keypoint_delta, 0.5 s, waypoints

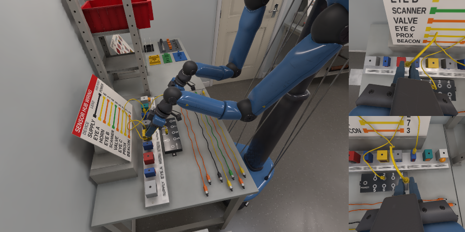R -81 616 750, -58 81 -5, -27 -14 95, 16. L -161 601 494, -56 82 -14, -5 13 99, 16. Base. Camera 814, -5 71 70, 100 7 0

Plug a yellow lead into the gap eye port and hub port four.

R502600487497496504509506475 L498575517497496494500505525 B500500500
